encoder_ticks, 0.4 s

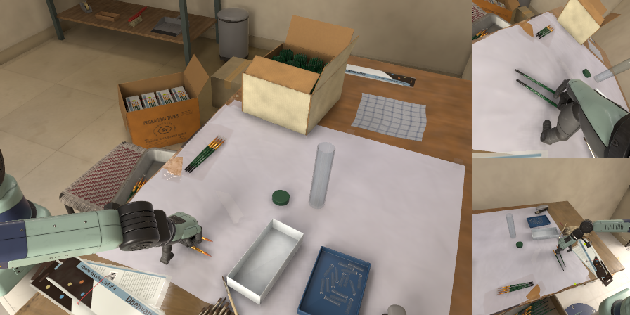R joints -40 -70 -104 108 -47 42 -47, 147 -441 10, 0 -1 -100, 100 -10 0, 33, tips 16 13 109, 15 80 110, 6 43 74, -10 40 66, -21 39 60. Camera -300 -812 781, 68 33 -66, 43 -90 -1
1595,1256,865,3281,1518,2524,1508,33,16,13,109,15,80,110,6,43,74,-10,40,66,-21,39,60

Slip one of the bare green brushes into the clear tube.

1590,1247,851,3281,1509,2512,1505,34,15,14,109,16,80,110,6,43,74,-10,40,66,-21,39,60
